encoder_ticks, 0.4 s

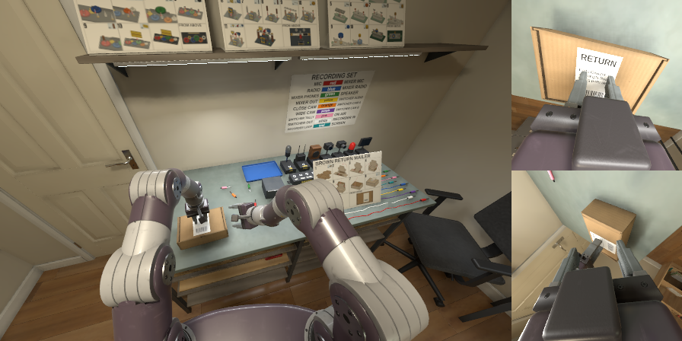R joints -19 9 54 91 125 33 -36, 483 56 160, 48 62 -62, -69 -17 -70, 70. L joints 2 40 17 86 -7 32 18, 526 223 89, 9 6 -99, 25 -97 -4, 36. Torso joints 766. Base. Head -4 40. Camera 29 -5 792, 77 -5 -64, -7 -100 0
1837,2147,2666,3081,3473,2418,1636,70,2076,2505,2237,3031,1973,2410,2248,36,766,0,0,2048,2002,2499

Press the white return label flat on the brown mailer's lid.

1837,2148,2666,3080,3472,2418,1637,70,2090,2451,2282,3120,2061,2322,2156,36,766,0,0,2048,2002,2499
